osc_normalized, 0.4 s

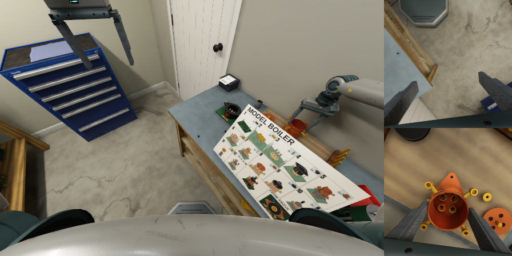R 576 -611 85, -1 0 -100, 52 86 0, 84. L 568 274 442, 0 0 -100, -16 99 0, 128. Base. Camera 130 -3 658, 59 0 -81, 0 -100 0

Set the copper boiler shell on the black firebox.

[0.124, 0.303, 0.327, -0.009, -0.005, -0.452, -0.23, -0.003, 0.001, 0.001, 0.000, 0.000, 0.000, -1.00, 0.000, 0.000, 0.000]
